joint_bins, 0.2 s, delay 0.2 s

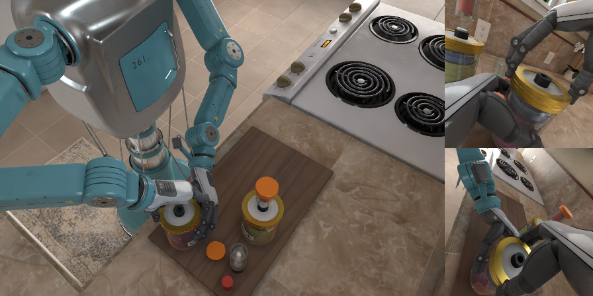R joints 83 81 -83 117 94 -51 -15, 424 -306 138, 1 -1 -100, 67 75 0, 84, tips 15 -1 125, 22 97 125, 4 98 126. L joints 53 -10 -82 67 7 -22 117, 427 -303 69, -16 -89 -42, -98 18 0, 78, tips 15 -1 125, 21 -94 126, 4 -95 125. Torso joints 377. Base. Camera 674 -535 810, -30 51 -80, 86 51 -1

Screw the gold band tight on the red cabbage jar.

124 118 131 148 71 89 234 184 128 128 128 128 128 128 128 128 128 128 128 128 128 128 128 128 168 128 128 128 128 128 128 128 128 128 128 128 128 128
